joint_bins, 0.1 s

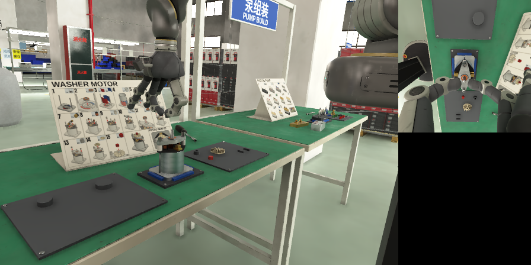R joints -22 36 -22 111 10 43 -5, 568 27 185, 0 0 -100, 94 -34 1, 12, tips 0 -19 158, 30 124 157, 0 17 160, -30 125 157. Torso joints 879. Base. Camera 184 688 328, 37 -90 -24, -92 -39 5

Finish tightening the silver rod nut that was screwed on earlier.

133 125 131 130 125 126 115 21 128 128 128 128 128 128 128 128 128 128 128 128 128 128 128 128
